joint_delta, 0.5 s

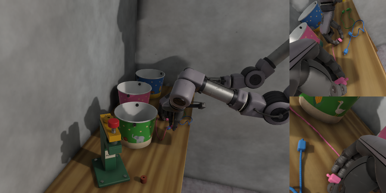R joints 34 -6 54 15 -56 -28, 648 -156 15, -3 6 -100, 90 44 0, 18, tips 15 30 124, 22 64 125, 5 62 125, -11 40 66, -27 37 59. L joints 39 -6 69 32 -94 -70, 609 113 130, 4 -2 -100, -20 98 -3, 9, tips 14 -34 124, 21 -58 126, 5 -59 125, -12 -43 56, -28 -40 51. Torso joints 536. Base. Camera 619 948 627, 13 -90 -41, -99 -16 4

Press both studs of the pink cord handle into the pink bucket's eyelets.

R500500500499499501492t500503500i500494500m500496500r500500500l500500500 L500500501500500500491t503479492i499513495m500509496r500500500l500500500 B500500500
